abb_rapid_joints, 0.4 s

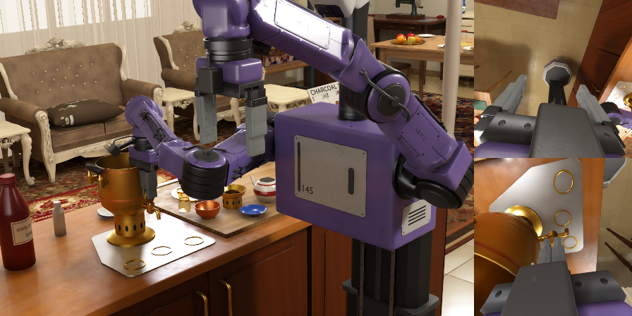R joints 86 -23 -103 132 130 -127 115, 268 -476 1088, 0 0 -100, -2 100 0, 5. L joints 140 -3 19 25 56 -156 79, 560 171 1409, 0 0 -100, 0 -100 0, 94. Torso joints 826. Base. Camera 1216 902 1684, -64 -71 -29, -73 68 -3
T_ROB_R: MoveAbsJ [85.9,-23.4,-103.5,132.4,129.7,-126.7,114.8], vmax, fine, tool0;
T_ROB_R: g_MoveTo 4.9;
T_ROB_L: MoveAbsJ [140.0,-2.8,19.4,24.6,55.9,-156.5,79.0], vmax, fine, tool0;
T_ROB_L: g_MoveTo 94.0;
Set_torso [826.1];
Set_base [0.0,0.0,0.0];

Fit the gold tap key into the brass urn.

T_ROB_R: MoveAbsJ [86.0,-23.4,-103.4,132.3,129.6,-126.7,114.8], vmax, fine, tool0;
T_ROB_R: g_MoveTo 14.9;
T_ROB_L: MoveAbsJ [140.0,-2.8,19.4,24.5,56.0,-156.7,79.2], vmax, fine, tool0;
Set_base [-0.1,0.0,0.0];
